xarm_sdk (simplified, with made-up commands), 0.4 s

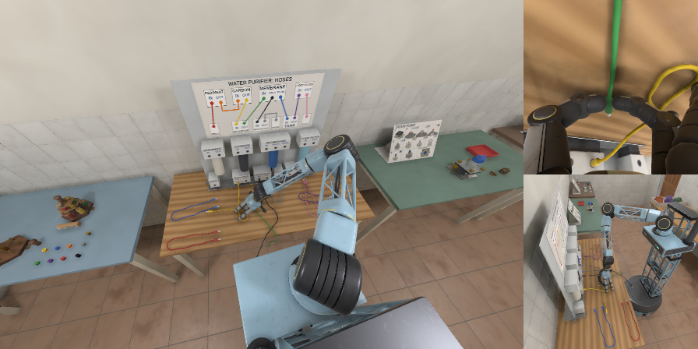R 632 86 806, 28 22 -93, -42 90 8, 7, tips 0 -18 157, 30 122 159, 0 12 160, -30 107 170. Base. Head -16 50. Camera 13 182 1892, 62 -18 -77, -28 -96 0
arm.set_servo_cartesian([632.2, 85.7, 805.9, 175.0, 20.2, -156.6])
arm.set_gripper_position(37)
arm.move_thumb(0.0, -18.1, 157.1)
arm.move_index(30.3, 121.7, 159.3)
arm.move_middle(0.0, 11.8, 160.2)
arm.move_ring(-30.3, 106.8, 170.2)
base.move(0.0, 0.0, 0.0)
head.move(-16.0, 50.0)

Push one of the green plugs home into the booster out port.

arm.set_servo_cartesian([630.4, 82.0, 814.8, 175.3, 20.6, -156.5])
arm.set_gripper_position(0)
arm.move_thumb(0.0, -0.1, 147.1)
arm.move_index(30.3, 115.2, 164.4)
arm.move_middle(0.0, -16.1, 140.8)
arm.move_ring(-30.3, 98.8, 175.2)
